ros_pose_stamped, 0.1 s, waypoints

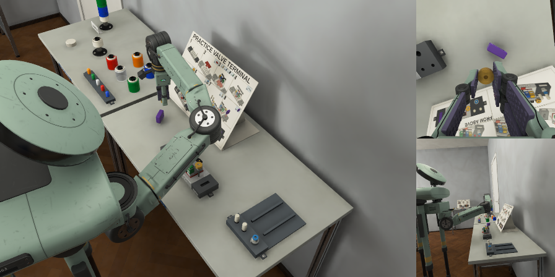R 561 469 139, 1 1 -100, 26 96 1, 23. Base. Camera 152 -645 1115, 33 62 -71, 88 -47 1
pose: {position: {x: 0.5607, y: 0.4693, z: 0.1391}, orientation: {x: 0.133, y: 0.991, z: 0.005, w: 0.004}}
gripper: {position: 0.0226}
base: {forward: 0.0000, left: 0.0000, turn_left: 0.000}

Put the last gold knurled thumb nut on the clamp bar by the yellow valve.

pose: {position: {x: 0.5568, y: 0.4109, z: 0.1443}, orientation: {x: -0.186, y: 0.983, z: 0.001, w: 0.000}}
gripper: {position: 0.0000}
base: {forward: 0.0003, left: -0.0003, turn_left: 0.000}
